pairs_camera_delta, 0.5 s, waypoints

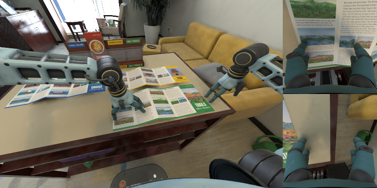R 422 5 499, 17 64 75, 97 -26 1, 112, tips 19 -66 131, 19 66 131, -19 66 131, -19 -66 131. L -58 78 433, 15 65 74, 97 -25 2, 112, tips 19 67 131, 19 -66 131, -19 -66 131, -19 66 131. Base. Camera 1194, 0 -68 -73

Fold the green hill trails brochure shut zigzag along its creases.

R: position x=-30 y=+7 z=+0 index index_x=+0 index_y=+0 index_z=+0 middle middle_x=+0 middle_y=+0 middle_z=+0 ring ring_x=+0 ring_y=+0 ring_z=+0 | L: position x=+1 y=+1 z=+1 rotation rx=+0.5 ry=+0.4 rz=-0.2 thumb thumb_x=+0 thumb_y=+0 thumb_z=+0 index index_x=+0 index_y=+0 index_z=+0 middle middle_x=+0 middle_y=+0 middle_z=+0 ring ring_x=+0 ring_y=+0 ring_z=+0 | base forward=+0 left=+0 turn_left=+0.0
